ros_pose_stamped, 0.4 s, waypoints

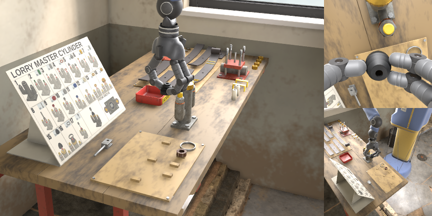R 788 -79 153, 1 -1 -100, -78 63 -1, 30, tips 0 -28 158, 15 25 160, -15 25 160. Base. Camera 775 1105 629, 2 -91 -41, -100 -3 2
pose: {position: {x: 0.7877, y: -0.0794, z: 0.1527}, orientation: {x: -0.430, y: 0.903, z: -0.005, w: 0.001}}
gripper: {position: 0.0304}
thumb: {thumb_x: 0.0000, thumb_y: -0.0281, thumb_z: 0.1584}
index: {index_x: 0.0152, index_y: 0.0247, index_z: 0.1599}
middle: {middle_x: -0.0152, middle_y: 0.0249, middle_z: 0.1602}
base: {forward: 0.0000, left: 0.0000, turn_left: 0.000}

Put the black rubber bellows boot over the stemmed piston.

pose: {position: {x: 0.7425, y: -0.1333, z: 0.1803}, orientation: {x: -0.552, y: 0.834, z: -0.005, w: -0.002}}
gripper: {position: 0.0277}
thumb: {thumb_x: 0.0000, thumb_y: -0.0261, thumb_z: 0.1584}
index: {index_x: 0.0152, index_y: 0.0238, index_z: 0.1597}
middle: {middle_x: -0.0152, middle_y: 0.0243, middle_z: 0.1595}
base: {forward: -0.0003, left: 0.0003, turn_left: 0.000}
